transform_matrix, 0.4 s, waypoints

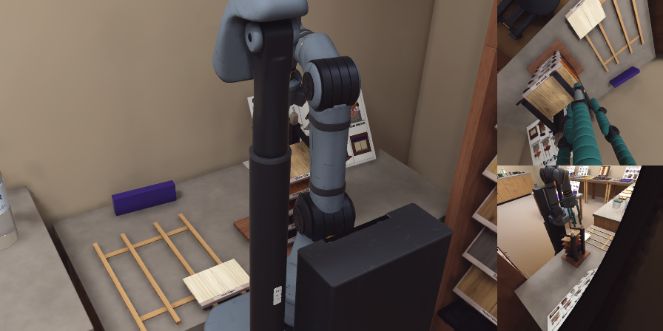R 479 -170 332, 23 2 -97, -6 100 0, 44. Base. Camera -566 495 1037, 73 -43 -53, -51 -86 0
matrix: -0.972 -0.062 0.228 0.479 -0.059 0.998 0.018 -0.170 -0.228 0.004 -0.974 0.332; gripper: 0.044
base: 0.000 0.000 0.000

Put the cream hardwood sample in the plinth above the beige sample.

matrix: -0.902 -0.424 0.083 0.454 -0.419 0.905 0.074 -0.123 -0.107 0.032 -0.994 0.338
